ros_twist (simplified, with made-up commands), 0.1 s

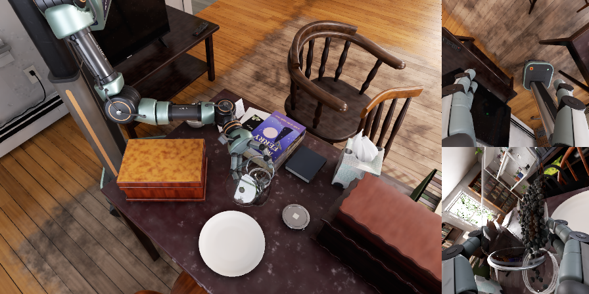R 525 -587 190, 26 -96 -12, -67 -9 -74, 90, tips 0 -54 145, 12 53 146, -12 54 146. L 412 361 394, 0 0 -100, 0 -100 0, 126, tips 0 75 145, 12 -74 147, -12 -74 147. Camera 403 -1024 888, 4 62 -79, 99 -11 -4

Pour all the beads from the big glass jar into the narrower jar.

right_twist: {linear: {x: 0.008, y: 0.008, z: 0.005}, angular: {x: -0.12, y: 0.09, z: 0.00}}
right_gripper: {position: 0.075}
right_thumb: {thumb_x: 0.000, thumb_y: 0.000, thumb_z: 0.000}
right_index: {index_x: 0.000, index_y: 0.000, index_z: 0.000}
right_middle: {middle_x: 0.000, middle_y: 0.000, middle_z: 0.000}
left_twist: {linear: {x: 0.000, y: 0.000, z: 0.000}, angular: {x: 0.00, y: 0.00, z: 0.00}}
left_gripper: {position: 0.126}
left_thumb: {thumb_x: 0.000, thumb_y: 0.000, thumb_z: 0.000}
left_index: {index_x: 0.000, index_y: 0.000, index_z: 0.000}
left_middle: {middle_x: 0.000, middle_y: 0.000, middle_z: 0.000}
